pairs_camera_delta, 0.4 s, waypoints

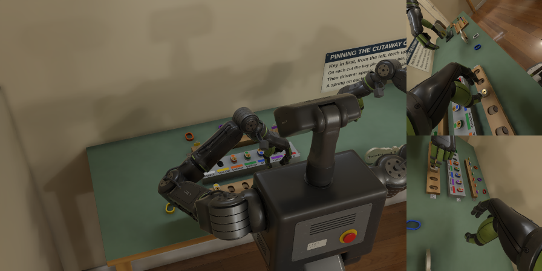R 490 -66 1721, 4 78 63, -95 -17 27, 50, tips 15 14 124, 24 79 125, 6 79 125, -10 40 66, -22 39 59. L 241 93 1642, 4 78 62, -96 21 -20, 30, tips 15 -24 124, 23 -69 126, 6 -69 125, -10 -40 66, -22 -39 60. Base. Camera 1998, -4 -78 -63

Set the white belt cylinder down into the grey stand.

R: position x=+0 y=+0 z=+0 grip=+1 thumb thumb_x=+0 thumb_y=+0 thumb_z=+0 index index_x=+0 index_y=+0 index_z=+0 ring ring_x=+0 ring_y=+0 ring_z=-1 little little_x=+0 little_y=+0 little_z=+0 | L: position x=+4 y=+15 z=+13 rotation rx=+0.1 ry=-0.1 rz=-0.2 grip=-1 thumb thumb_x=+0 thumb_y=+0 thumb_z=+0 index index_x=+0 index_y=+0 index_z=+0 middle middle_x=+0 middle_y=+0 middle_z=+0 ring ring_x=+0 ring_y=+0 ring_z=+0 little little_x=+1 little_y=+0 little_z=-1 | base forward=+0 left=+0 turn_left=+0.0
